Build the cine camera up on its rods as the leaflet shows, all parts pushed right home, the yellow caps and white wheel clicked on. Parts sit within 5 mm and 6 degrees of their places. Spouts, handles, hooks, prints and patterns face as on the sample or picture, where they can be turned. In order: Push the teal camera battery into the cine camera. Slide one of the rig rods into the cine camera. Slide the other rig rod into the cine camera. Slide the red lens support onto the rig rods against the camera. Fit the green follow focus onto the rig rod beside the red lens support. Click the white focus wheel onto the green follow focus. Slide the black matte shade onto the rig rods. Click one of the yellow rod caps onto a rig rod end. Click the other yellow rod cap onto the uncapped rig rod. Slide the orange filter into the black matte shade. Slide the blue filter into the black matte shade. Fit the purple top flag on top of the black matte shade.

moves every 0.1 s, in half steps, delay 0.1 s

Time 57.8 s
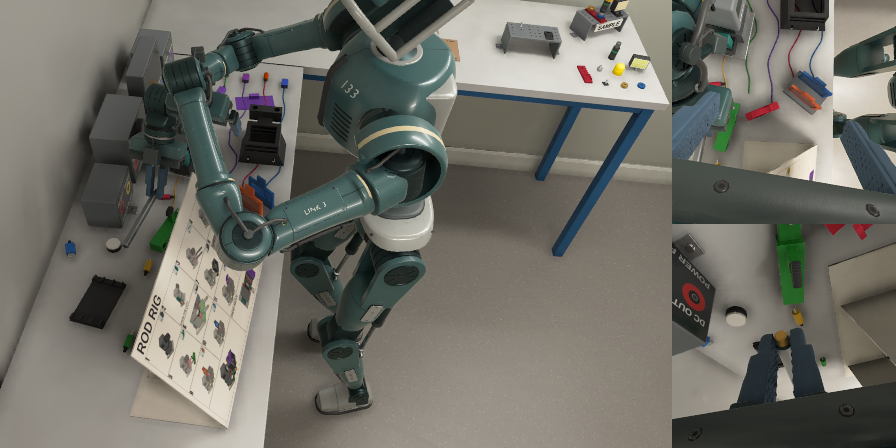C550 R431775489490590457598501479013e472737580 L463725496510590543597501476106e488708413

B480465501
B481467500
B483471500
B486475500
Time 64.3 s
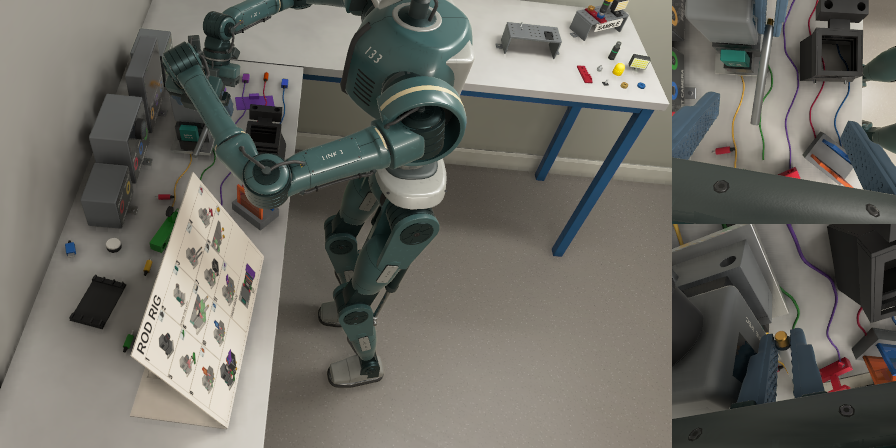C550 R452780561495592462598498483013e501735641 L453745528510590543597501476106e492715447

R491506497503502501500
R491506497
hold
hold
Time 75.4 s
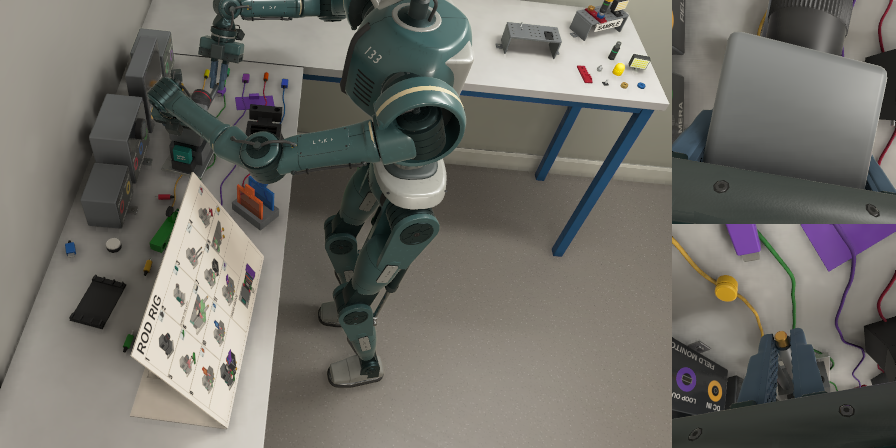C550 R450789598490589456598500479013e525747648 L438783547510590542597501477082e489728475

R498502501
R500502500
R506508498
R514516493497500499500
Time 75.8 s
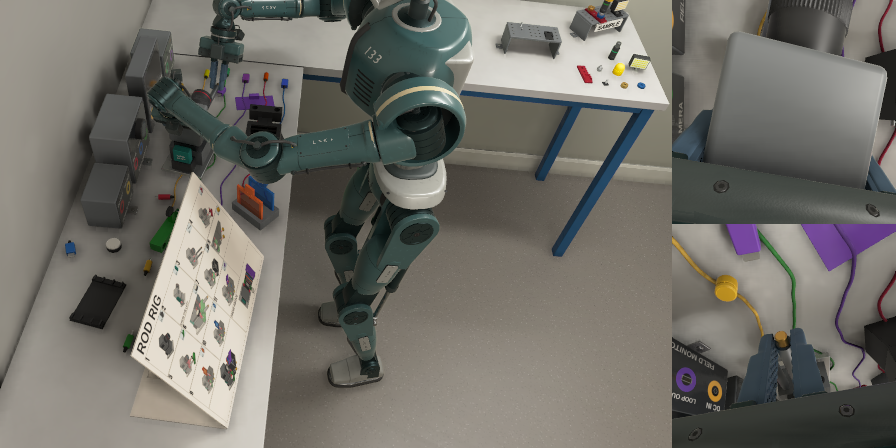C550 R451789597490589456598500479013e525747648 L438783547510590543597501477082e489728475

R523526487494500499500
R528532481493500500500
R522528478494500502500e526516495
R512518478e513516491
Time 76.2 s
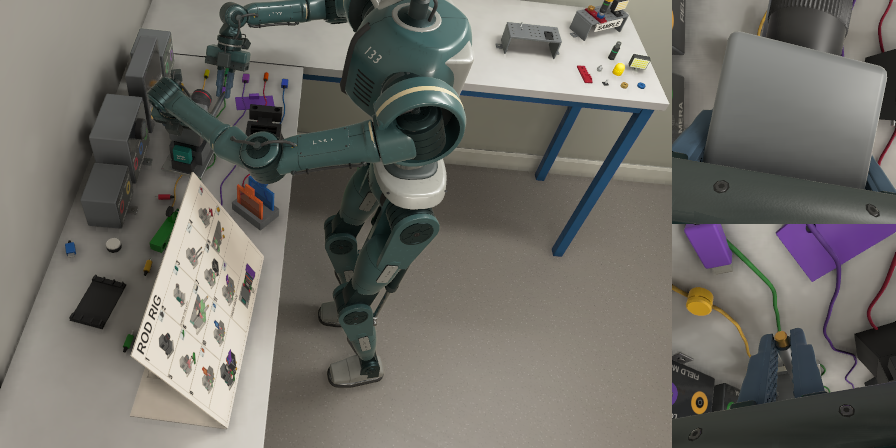C550 R456795594490588453598499479013e529749649 L438783547510590543597501477082e489728475

R503508479
R497504481
R495500484
R496500483
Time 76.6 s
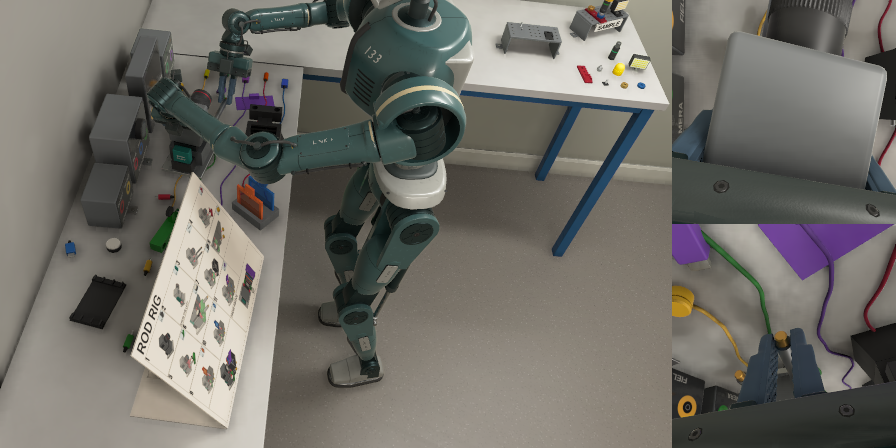C550 R456796591490588453598500479013e531751647 L438783547510590543597501476082e489728475

hold
R496500483
hold
hold
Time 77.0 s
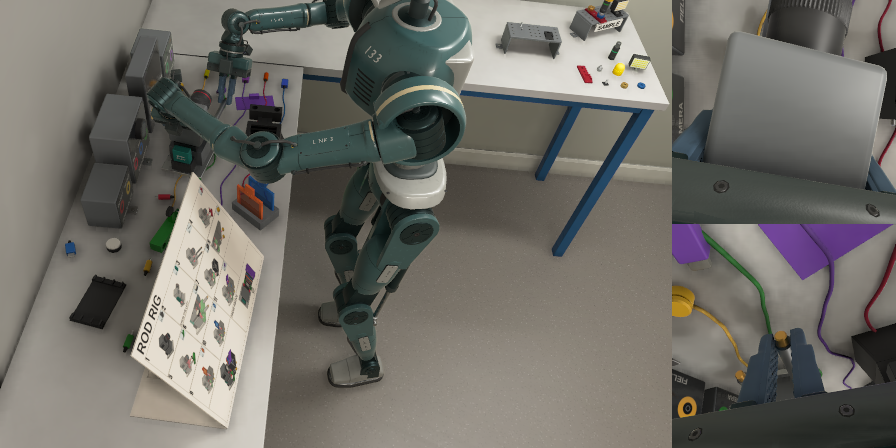C550 R456796591490588454598500479013e530751647 L438783547510590543597501476082e489728475

R496500479
R496500476494500502500
R494500473
R493498471
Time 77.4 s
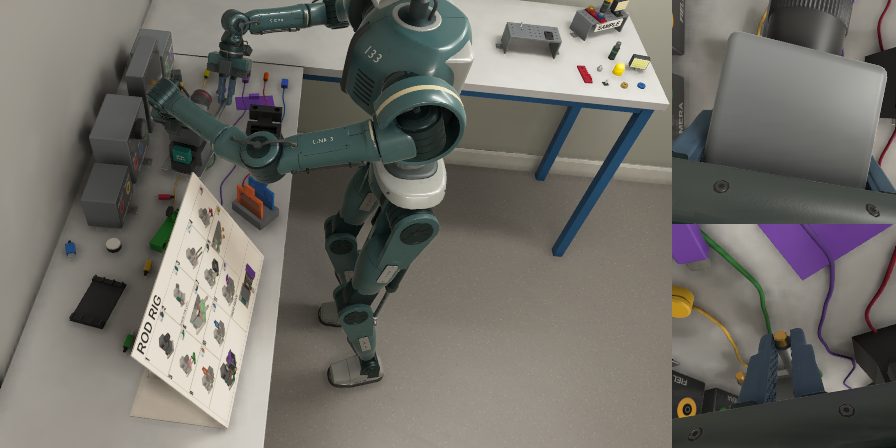C550 R456797591490588454598500479013e530751647 L438783547510590543597500476082e489728475

hold
hold
R497498478
R499496484
R500496493
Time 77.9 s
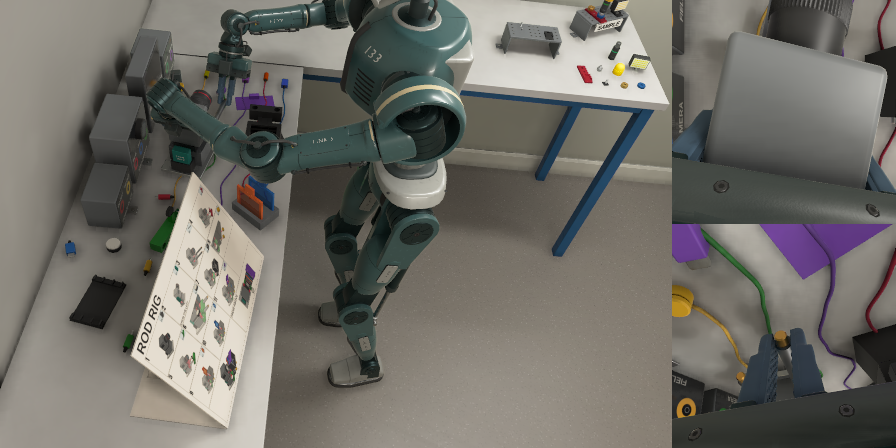C550 R456797591490588454598500479013e530752646 L438783547510590543597500476082e490728475

R501494502
R499496503496500501500
R498498501 L502512503
R498500494
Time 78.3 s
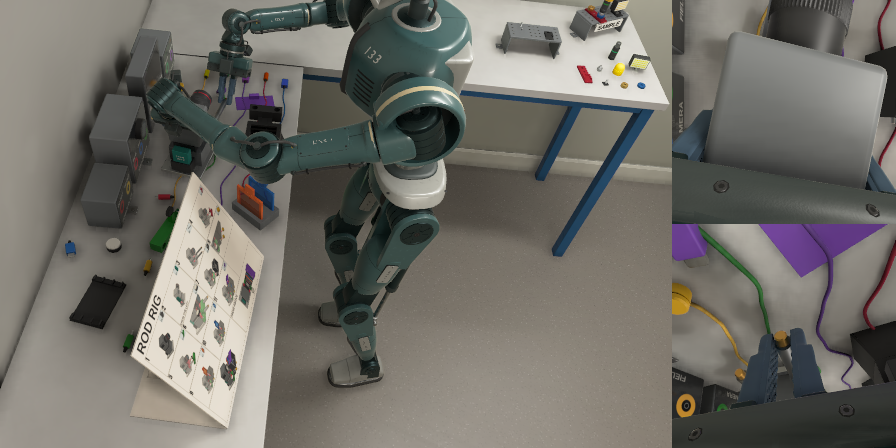C550 R456796591490587452598500479013e531751647 L438783546510590543597500476082e490728475

R497500488
R495500484
R495502482
hold
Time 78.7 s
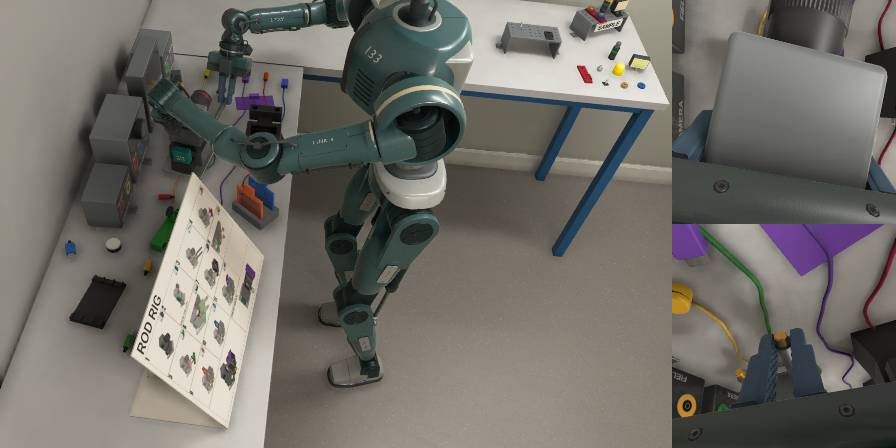C550 R456796591490588453598500479013e530751647 L438783546510590543597500476082e490728474

hold
hold
R497500488
R497502492
R500502500
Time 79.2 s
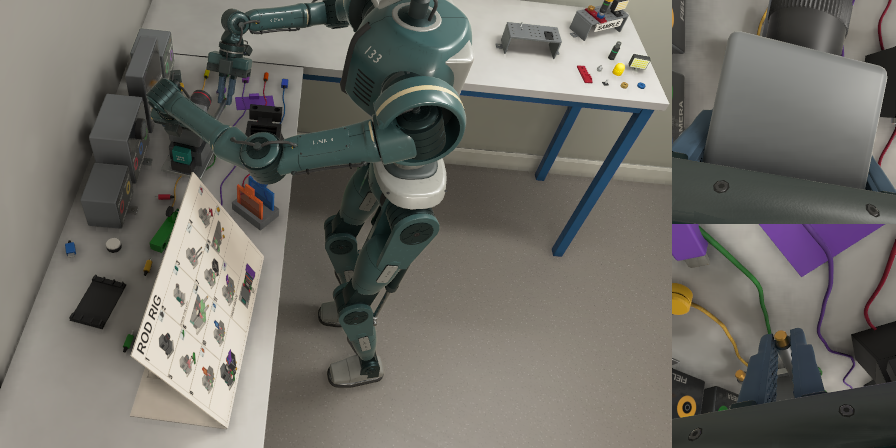C550 R456796591490588453598500479013e530751647 L438783546510590543597500476082e490728474

R502502506
R501502504
R498504501
R497502492
